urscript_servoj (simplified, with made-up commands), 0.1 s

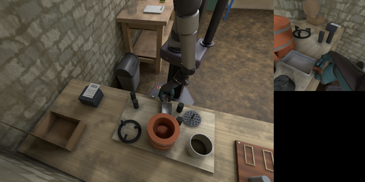R joints -18 41 19 138 71 -53 29, 392 93 851, 36 21 -91, 47 -88 -2, 22, tips 15 28 125, 24 65 125, 6 65 125, -10 40 66, -21 39 60. Torso joints 698. Camera 832 246 1600, -44 -39 -81, -55 83 -10
servoj([-0.3200, 0.7196, 0.3270, 2.4093, 1.2369, -0.9266, 0.5089])
rq_move(196)
set_thumb([0.015, 0.028, 0.125])
set_index([0.024, 0.065, 0.125])
set_middle([0.006, 0.065, 0.125])
set_ring([-0.010, 0.040, 0.066])
set_little([-0.021, 0.039, 0.060])
set_torso([0.698])

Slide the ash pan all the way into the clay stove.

servoj([-0.3388, 0.7018, 0.3393, 2.3534, 1.4358, -0.9091, 0.3423])
set_index([0.023, 0.065, 0.125])
set_middle([0.006, 0.064, 0.126])
